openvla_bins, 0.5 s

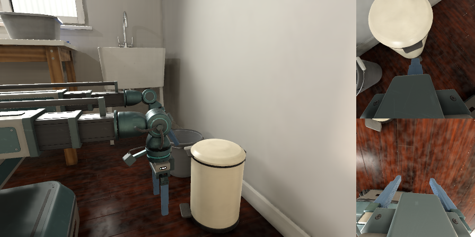R -52 239 582, 0 96 29, 35 27 -90, 80. L -8 109 898, 50 85 15, -18 27 -94, 0. Camera 766, 0 -96 -29

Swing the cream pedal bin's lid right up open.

127 132 129 128 128 128 255 128 132 129 128 128 128 0
